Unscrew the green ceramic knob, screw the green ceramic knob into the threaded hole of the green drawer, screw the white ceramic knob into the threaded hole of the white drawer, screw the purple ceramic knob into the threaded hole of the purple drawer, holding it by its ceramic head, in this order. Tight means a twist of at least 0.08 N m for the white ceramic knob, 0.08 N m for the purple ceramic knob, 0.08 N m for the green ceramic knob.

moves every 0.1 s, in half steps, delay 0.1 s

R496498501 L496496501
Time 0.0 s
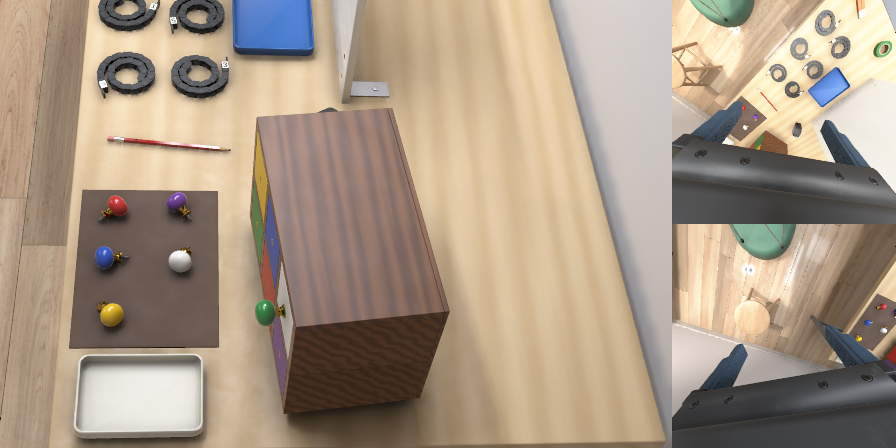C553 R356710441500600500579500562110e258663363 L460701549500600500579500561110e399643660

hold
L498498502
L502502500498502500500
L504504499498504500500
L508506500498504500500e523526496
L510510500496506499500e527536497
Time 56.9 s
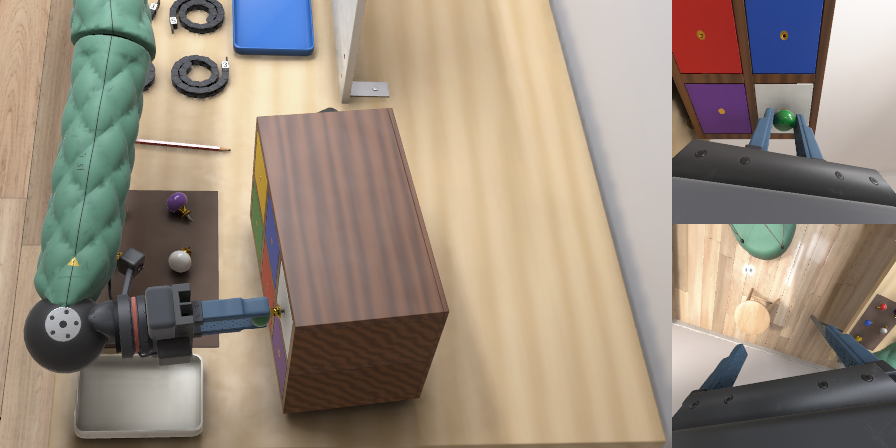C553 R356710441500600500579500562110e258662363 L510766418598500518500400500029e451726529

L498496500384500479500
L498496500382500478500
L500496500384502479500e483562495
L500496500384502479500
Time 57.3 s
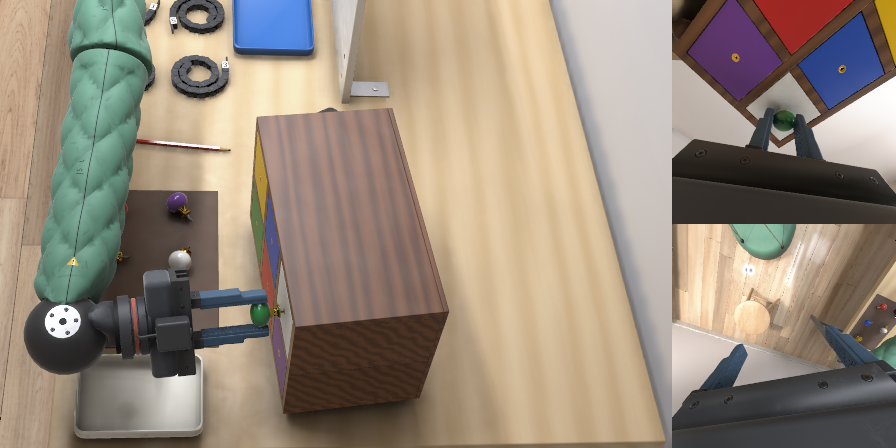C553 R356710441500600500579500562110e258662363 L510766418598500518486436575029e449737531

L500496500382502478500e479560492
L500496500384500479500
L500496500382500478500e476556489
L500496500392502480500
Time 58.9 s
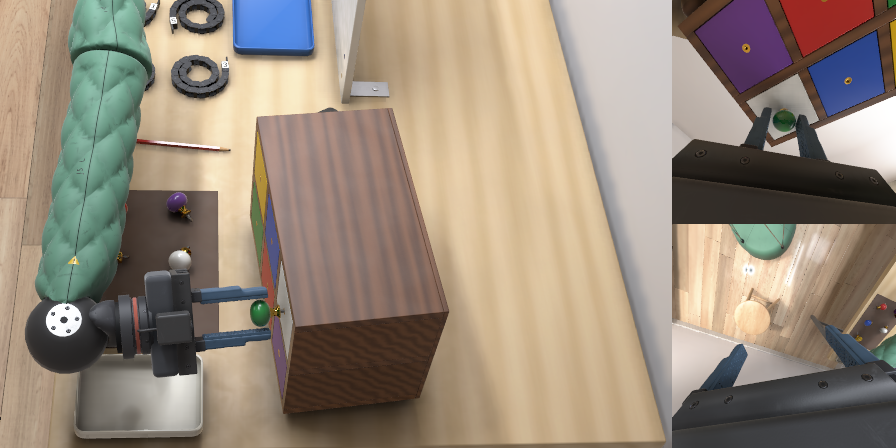C553 R356710441500600500579500562110e258662363 L510766417598500518489419557036e450734531

L496496499616500521500
L496494501618500522500e502450470
L496496501618500524500
L496494501616498521500e497450465
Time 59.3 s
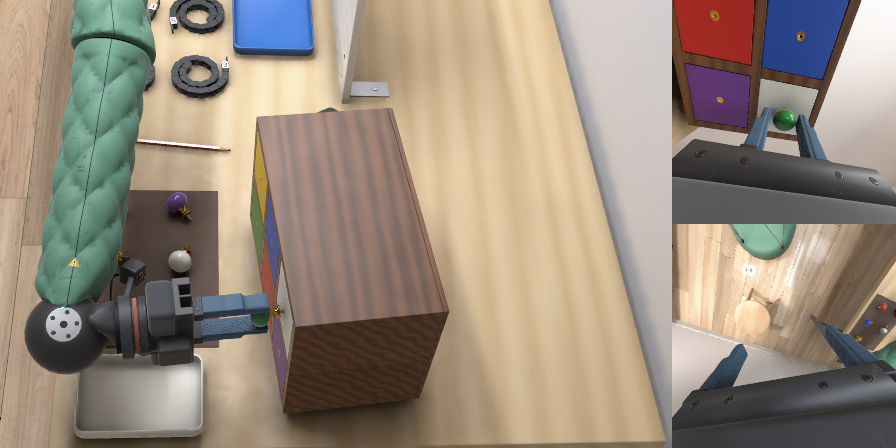C553 R356710441500600500579500562110e258662363 L510766418598500518504403475036e451722528

L496494499616498521500
L496494499618500522500
L498496502618500524500e492454460
L498496502616500521500
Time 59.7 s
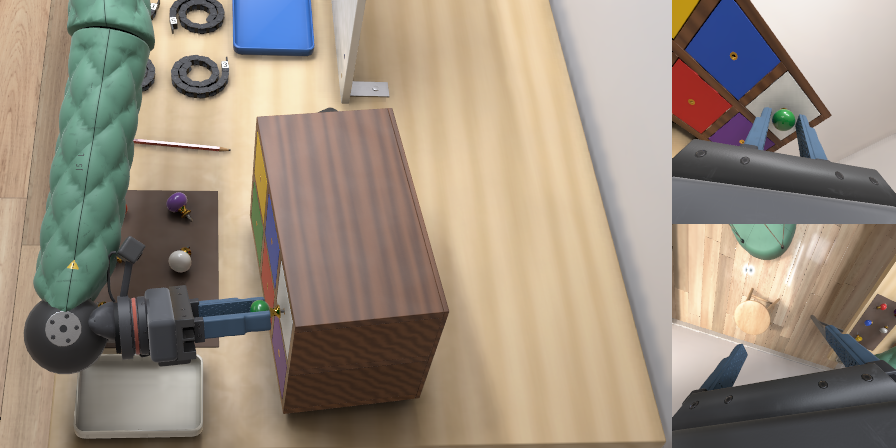C553 R356710441500600500579500562110e258662363 L510766418598500518516457411036e451710523

L496494499618500522500
L496496501614498521500e485460454
L496494499592498518500
L496494499559500512490
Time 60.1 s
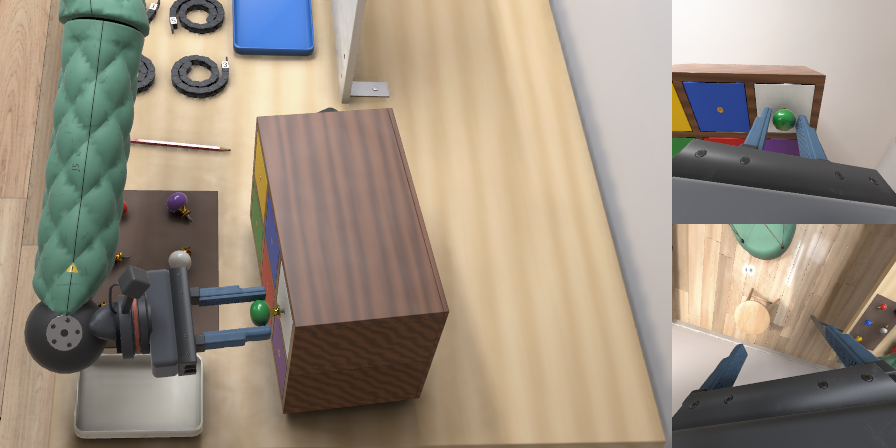C553 R356710441500600500579500562110e258663363 L510766417598500518517535408036e450699517

L498494502510500502500
L498496502467500493500
L496498501425500487500e500546500
L496498501396500481500
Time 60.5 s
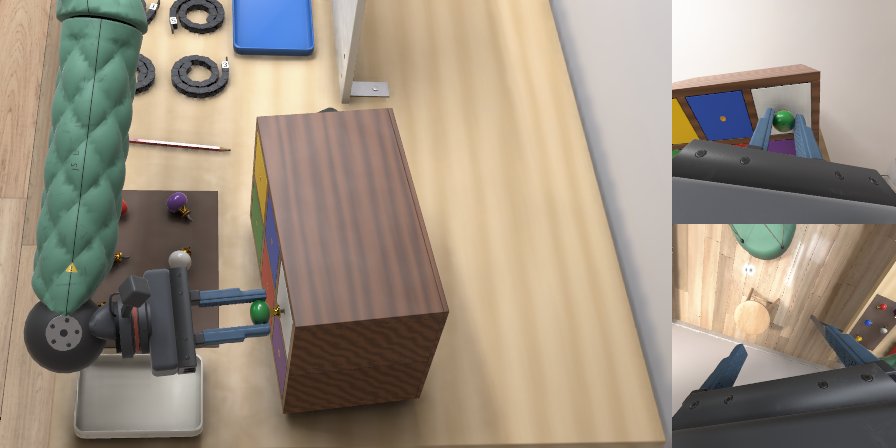C553 R356710441500600500579500562110e258663363 L510765417598500518518519404028e450701518

L496498499382500478500
L498498500384500479500e498568508
L498498500380500478500
L498498498380500478500
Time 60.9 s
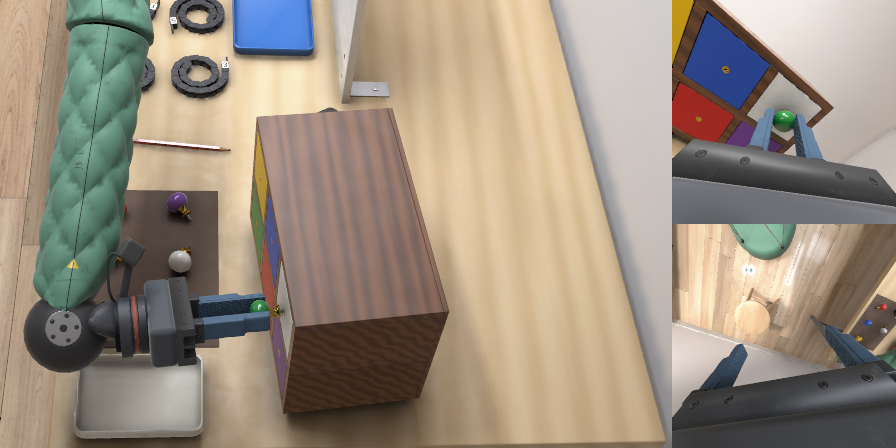C553 R356710441500600500579500562110e258662363 L510766418598500518514438423028e451713524

L498498498378500478500e493568507
L498496498380500478500
L498496498384502479500
L498496498380502476500e487564502
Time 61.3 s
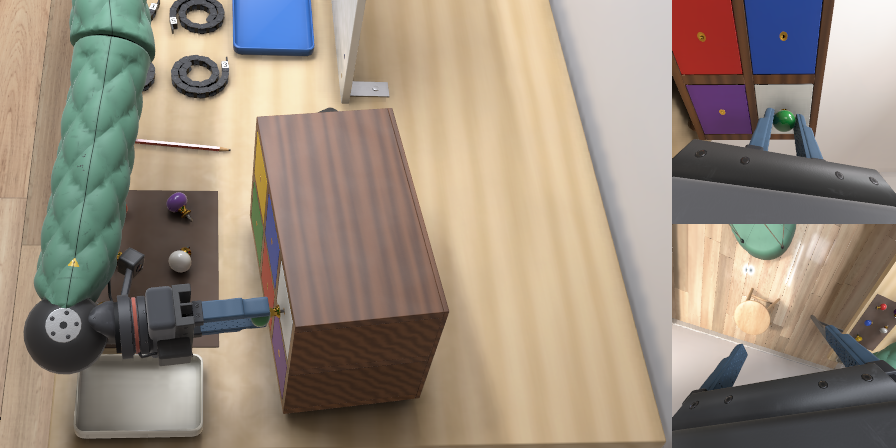C553 R356710441500600500579500562110e258663363 L510766418598500518501400499028e451726529

L498494500380500476500
L498494500378500478500e484562497
L498494500382502478500
L498494500380502478500e481562494
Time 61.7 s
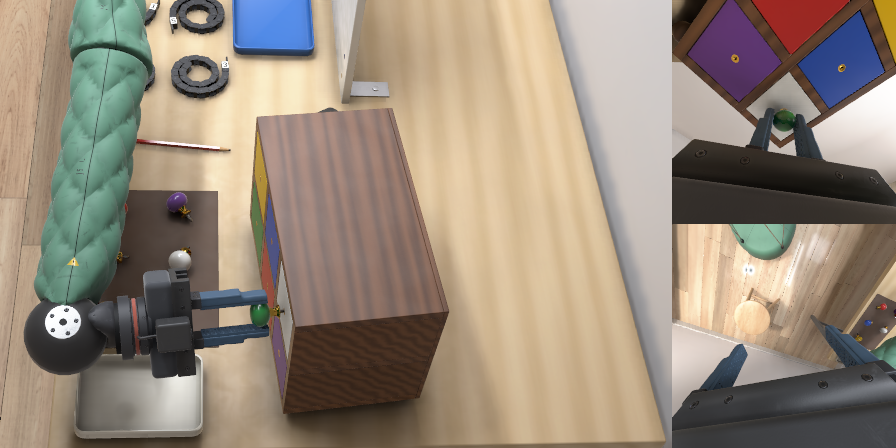C553 R356710441500600500579500562110e258663363 L510766417598500518486435575028e449737531

L498494500380500478500
L498496500384500479500e477558491
L498496500382500476500
L498496500400500480508e478548489
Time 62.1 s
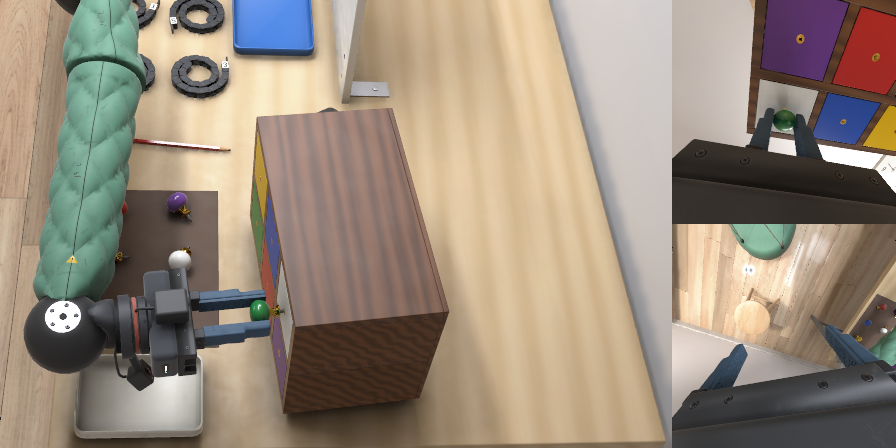C553 R356710441500600500579500562110e258663363 L510766417598500518482518597028e445749533

L500496502476500495500
L498498500565500511500
L498496502608500520500e512454480
L498494502618500522500
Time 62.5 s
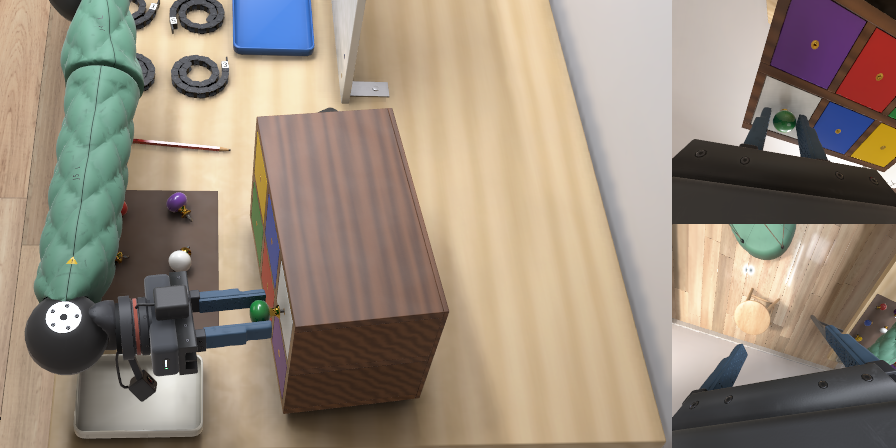C553 R356710441500600500579500562110e258663363 L510766417598500518482493598036e446746533

L498492502616500521500e511448476
L496496499618500524500e509448475
L498494500618500524500
L496496501616500521500e504456470
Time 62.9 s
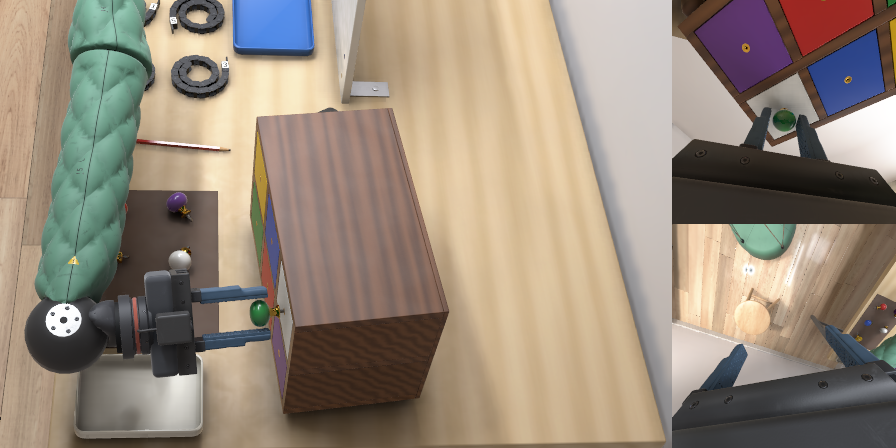C553 R356710441500600500579500562110e258663363 L510766417598500518490419558036e450734531

L496496501616500521500
L498494500616498521500e500450467
L496496499618498522500
L496494499620500522500
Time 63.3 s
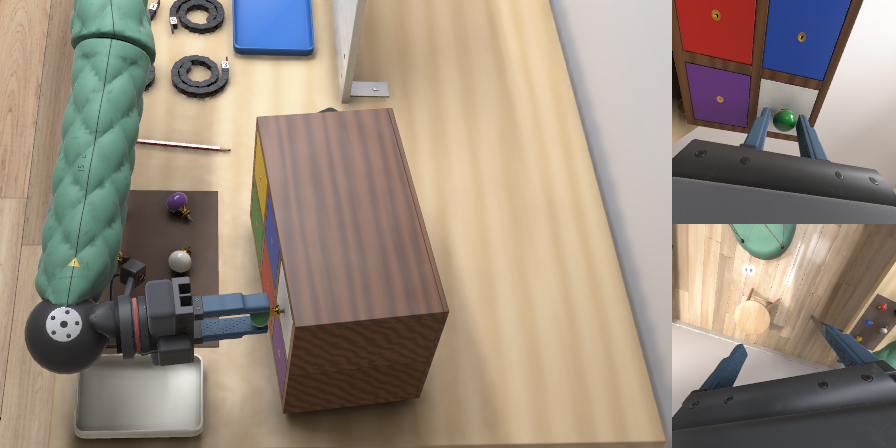C553 R356710441500600500579500562110e258663363 L510766417598499518504403475036e451722527

L496496501616500523500e495454462
L498494502618500524500
L496494499616500521500
L496496501616500521500e489456453
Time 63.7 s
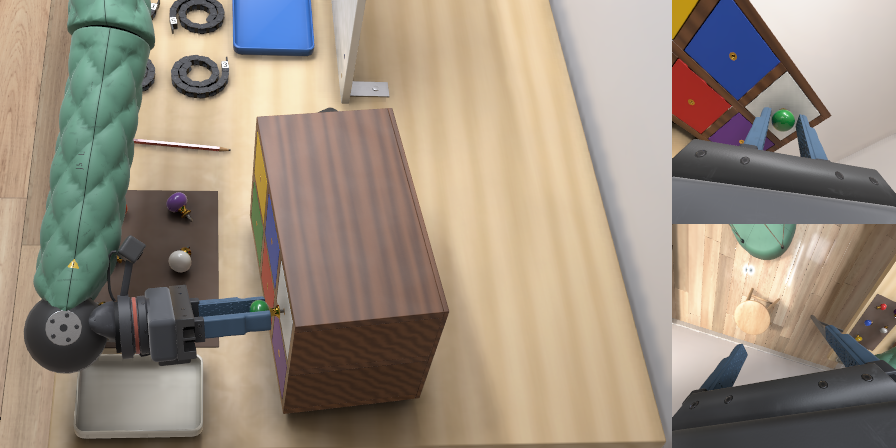C553 R356710441500600500579500562110e258662363 L510766417598500518516458411036e451711523

L496496499616500521500
L496494499614498521500
L498496502590498518500
L496494501557500511489e488482467
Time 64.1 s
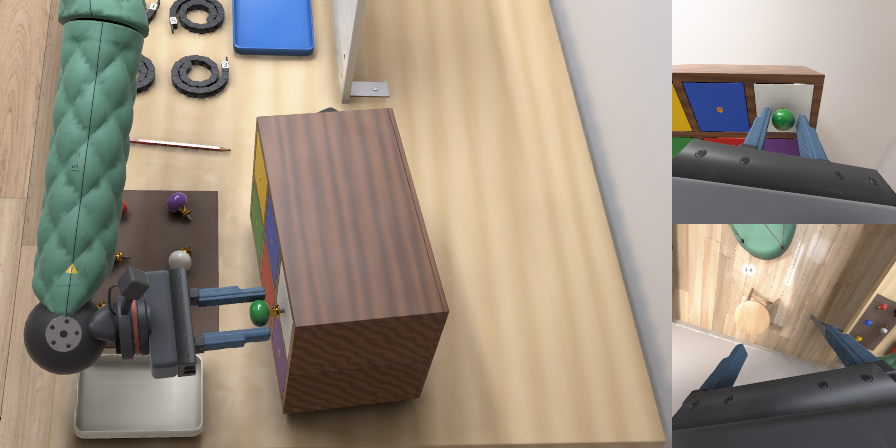C553 R356710441500600500579500562110e258662363 L510766417598500518517530406036e450702518

L497496504510500502500
L498494502467500493500
L498500502425500487500
L498498502396500481500
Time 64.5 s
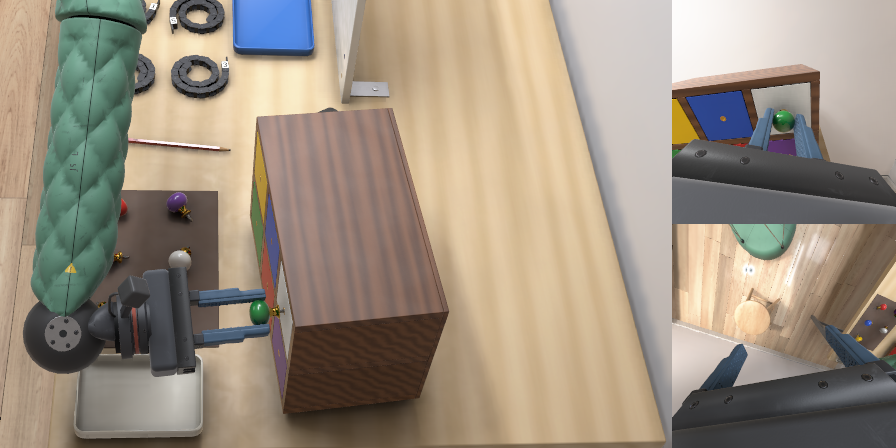C553 R356710441500600500579500562110e258662363 L510765417598500518518518403029e450702518

L498498502384500479500e502568513
L498498500382500478500
L498498500380500478500e496568507
L498498500382500478500
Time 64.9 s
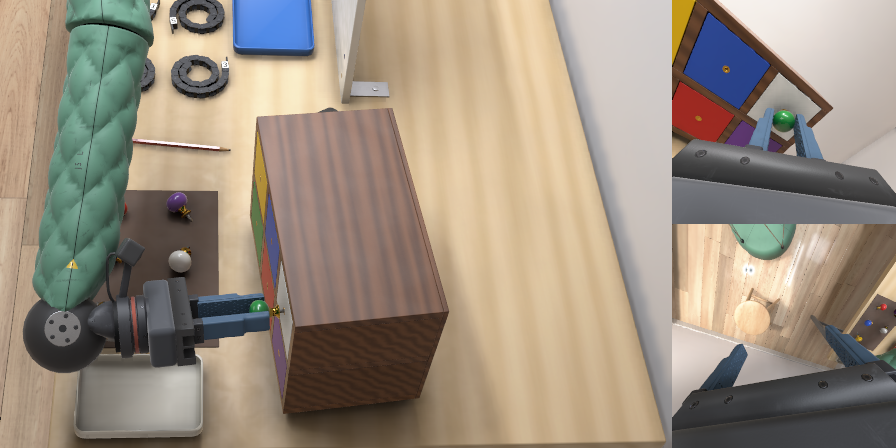C553 R356710441500600500579500562110e258663363 L510766418598500518514437423029e451714524

L498498498380500478500e493564507
L498498498380502478500
L498496498378502478500e489568502
L500496498380500478500
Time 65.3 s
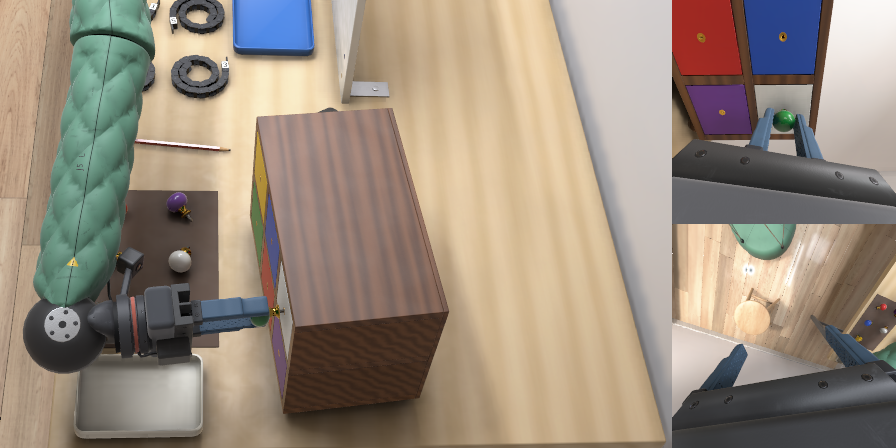C553 R356710441500600500579500562110e258663363 L510766418598500518500400498029e451726528

L500496498378500478500e485560501
L498494498378502478500
L498494498380502478500
L500494500382502478500e481562494
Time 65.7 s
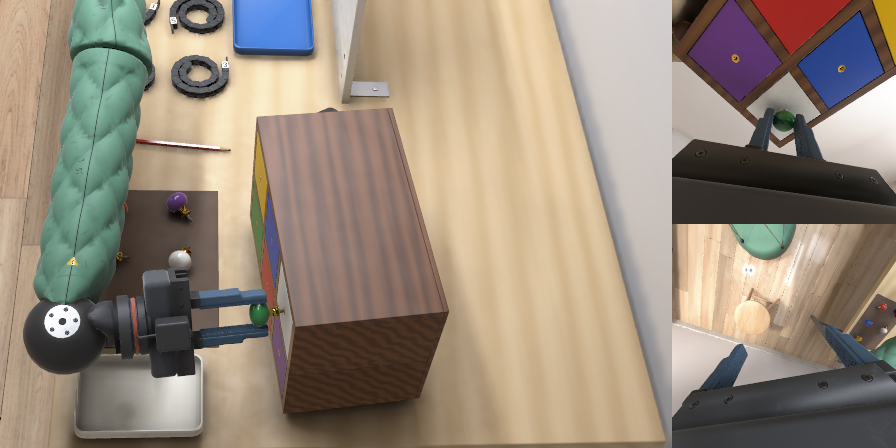C553 R356710441500600500579500562110e258663363 L510766417598500519486435575029e449738531

L500494500380500476500
L500496500380500476500e477558491
L500496500380502478500
L500496500390502480500e475556491
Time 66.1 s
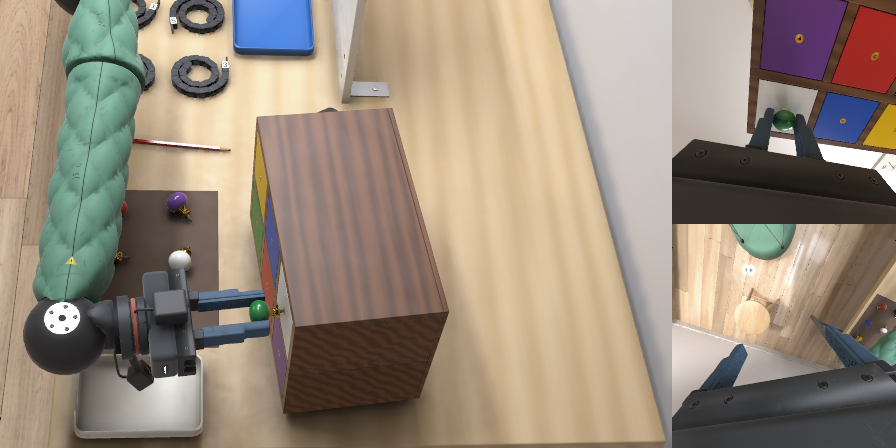C553 R356710441500600500579500562110e258663363 L510766417598500518482517597029e445749533

L500496500427500485500
L500496500471500494500
hold
hold
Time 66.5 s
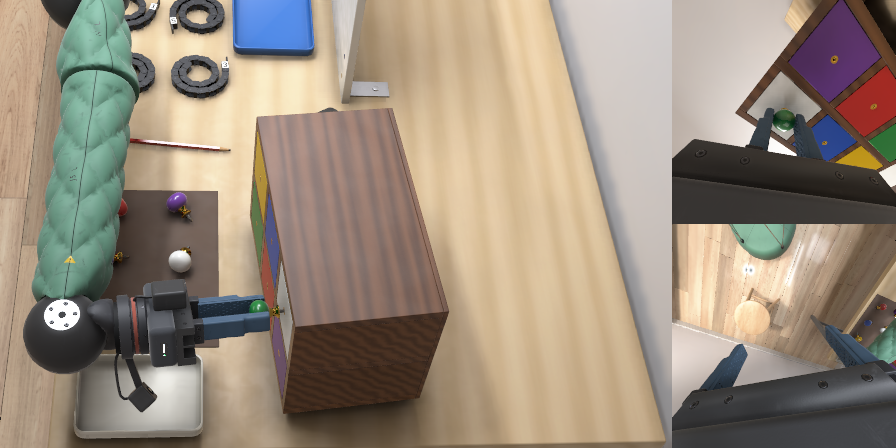C553 R356710441500600500579500562110e258663363 L510766418598500518484548586029e444753533

L500496500547500507510e503482484
L500496500595502517507
L500496500616502521500e516448481
L498494502618500522500
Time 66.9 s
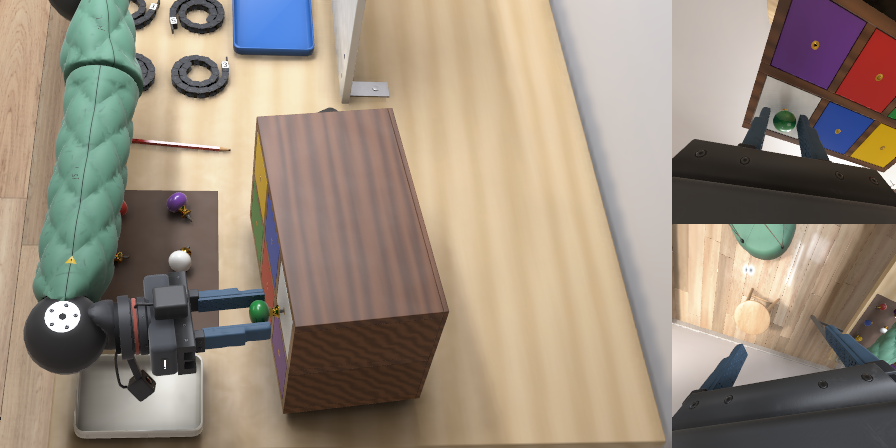C553 R356710441500600500579500562110e258663363 L510766417598500518482504598039e445749533

L498492502616500521500e511450476
L496494501618500522500e509450473
L498494502616500521500
L496496501614498521500e504452472
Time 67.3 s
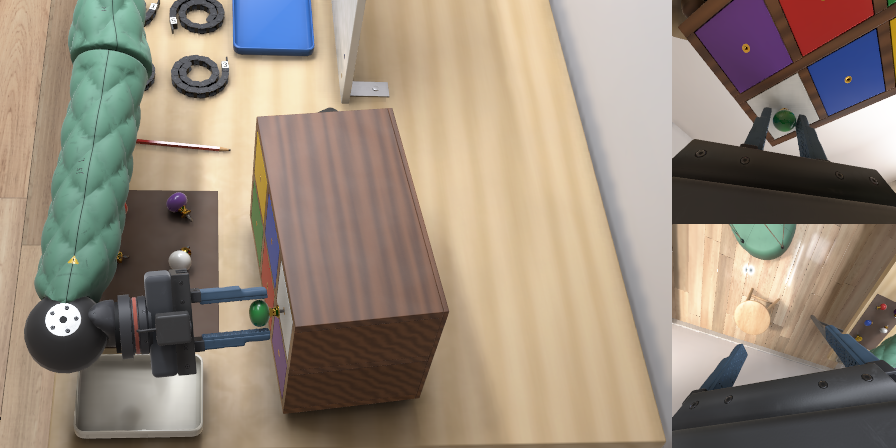C553 R356710441500600500579500562110e258663363 L510766417598500517490419557036e450734531

L496496501616498521500
L496494499616500521500
L496496499616500521500e499454465
L496494499616500521500
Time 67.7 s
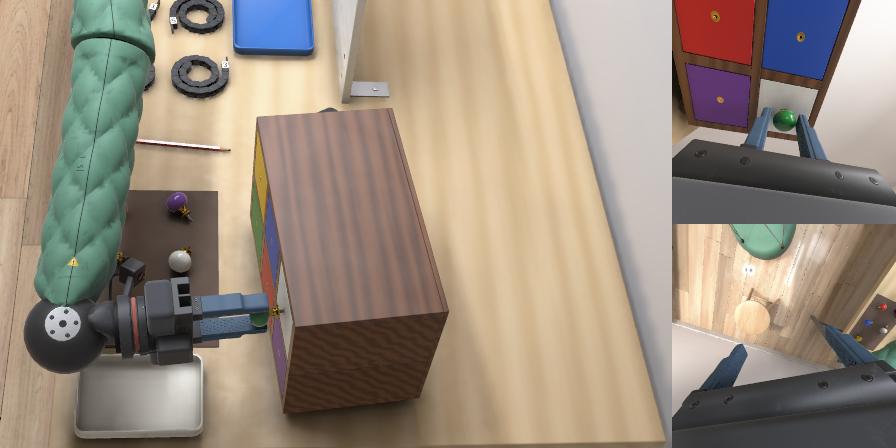C553 R356710441500600500579500562110e258662363 L510766417598499517504403476036e451722528

L496494499618498522500
L496496501618498522500e493454462
L498494502618500522500
L498494502618500522500e490450459
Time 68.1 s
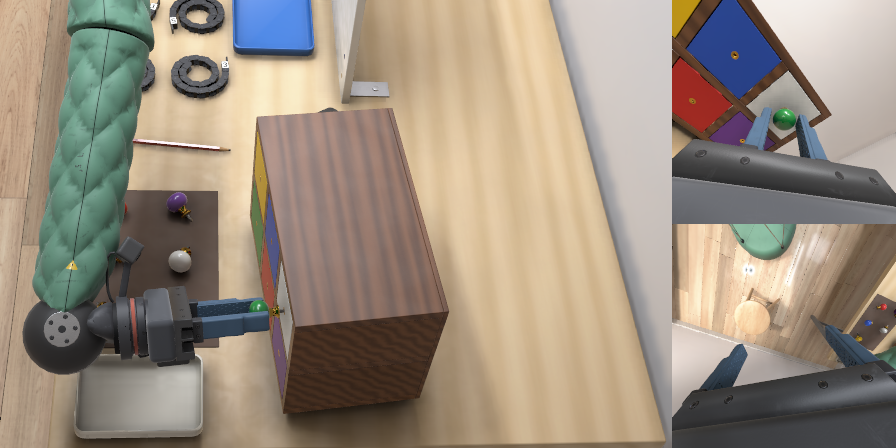C553 R356710441500600500579500562110e258663363 L510766417598499518515447416036e451714524

L496496499618498524500
L496494499612498520500
L496496501589500516500e488470459
L496496501559500512490
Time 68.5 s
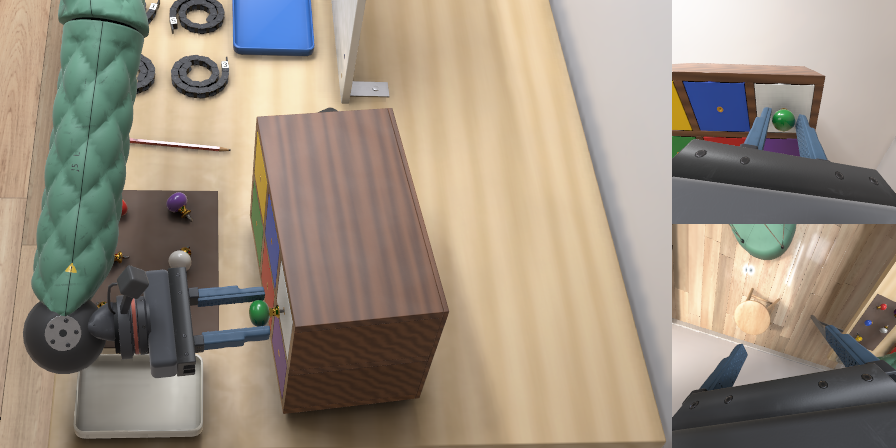C553 R356710441500600500579500562110e258662363 L510766417598499518517535408036e450699517

L496496501511500504500
L498496502466500495500
L498496502425500487500
L498496502398500482500e502562509
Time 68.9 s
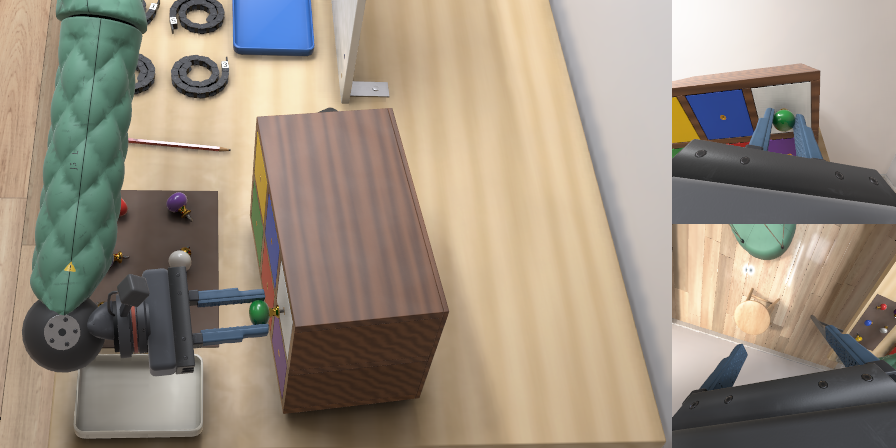C553 R356710441500600500579500562110e258662363 L510766417598500518517517403028e450702519

L498498502386500479500
L498498500380500478500
L498496500382498478500e495566503
L498496500380500478500
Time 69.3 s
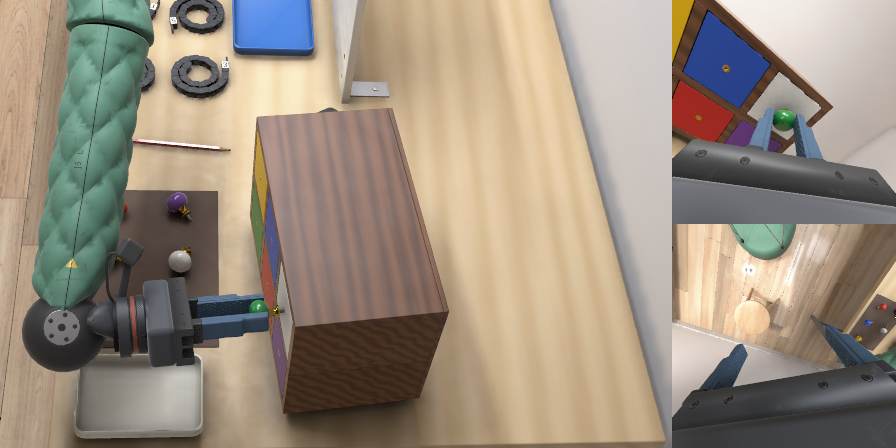C553 R356710441500600500579500562110e258663363 L510766418598500518514436424028e452714524

L498496500384500479500
L498496500380500478500e491566506
L498496500382500478500
L498496500382500478500e487560502
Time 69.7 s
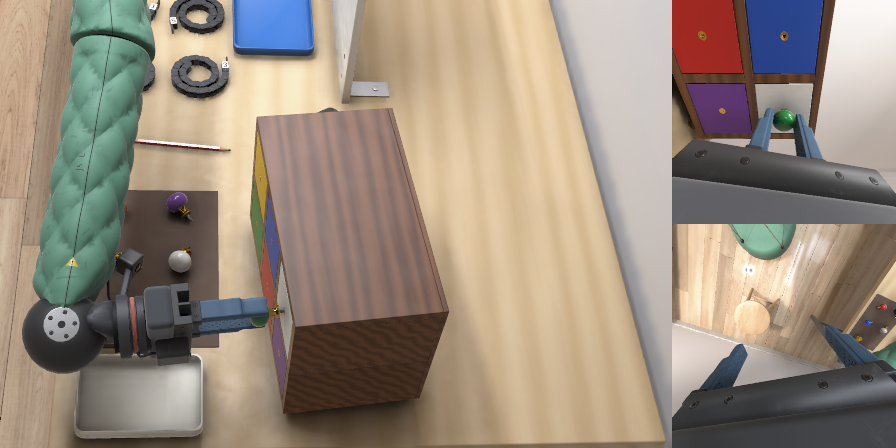C553 R356710441500600500579500562110e258662363 L510766418598500518500400499028e451726529

L498496500380500478500
L500494500382502478500
L500494500380502478500e482562498
L500494500382500478500
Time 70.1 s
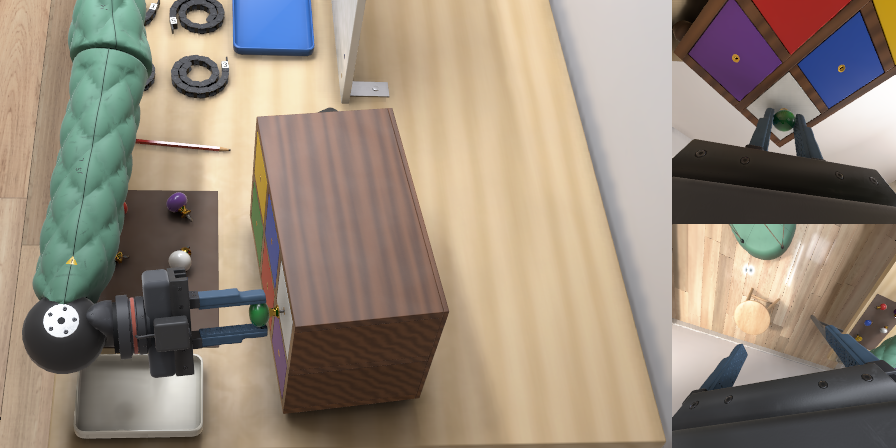C553 R356710441500600500579500562110e258662363 L510766417598500518486437576028e449738532

L498494500384500479500e479558492
L498496500382500478500
L500496500382500478500e475558491
L500496502400500480508
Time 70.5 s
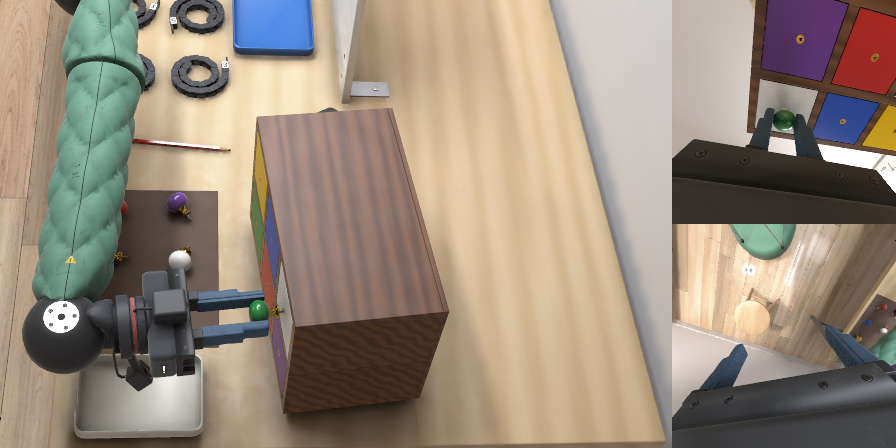C553 R356710441500600500579500562110e258663363 L510766417598500518482509598028e446747533

L500496502480500496500
L500496500565500511500e506474481
L498496500608502520500
L498494502618500522500e514446480
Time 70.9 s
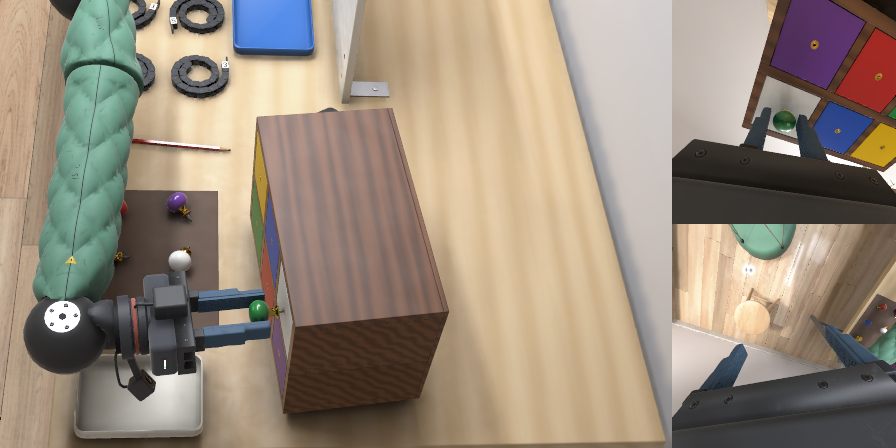C553 R356710441500600500579500562110e258663363 L510766417598500518482495598036e446746533

L496494501618500522500
L496494499616500521500
L496498501618500522500e506454469
L498496502618498522500
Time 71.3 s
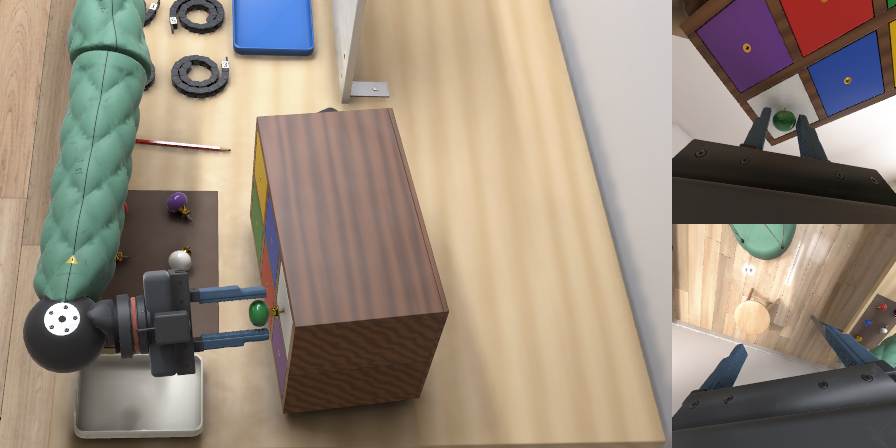C553 R356710441500600500579500562110e258663363 L510766417598500517489419558036e450734531

L498494502616498521500e503452466
L496496499618500524500
L496494499618500522500e500448467
L496494499618500522500
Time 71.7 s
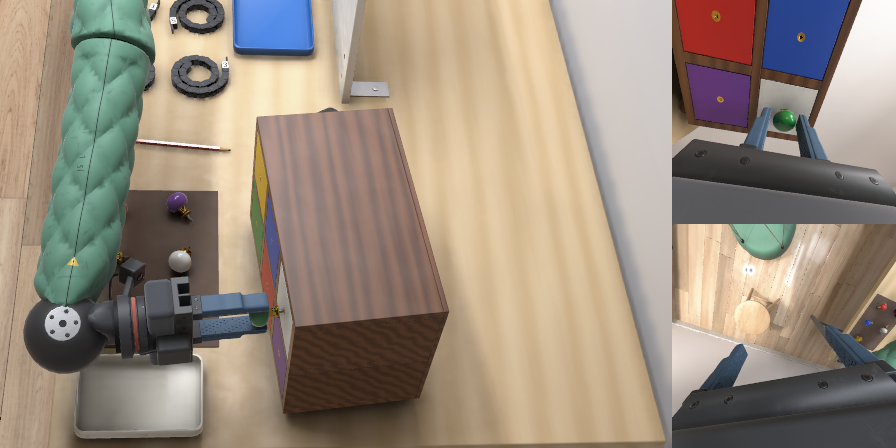C553 R356710441500600500579500562110e258663363 L510766417598500518504403475036e451722528

L496494499616500521500
L496496501616500521500e494456460
L498496502618498522500
L498494500616498521500e488454457
